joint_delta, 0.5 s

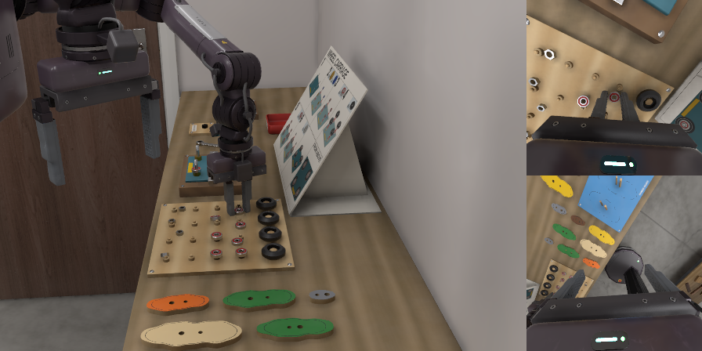R joints 158 54 -139 128 -78 33 -161, 373 -262 312, 0 0 -100, -74 -68 0, 110. L joints 81 43 -108 91 -66 -7 74, 476 220 13, 0 0 -100, 90 44 0, 24. Torso joints 826. Base. Camera 589 -914 571, -5 92 -39, 100 4 -2

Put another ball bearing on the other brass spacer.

R501501500501500500500500 L529522517535461511513491 B500500500
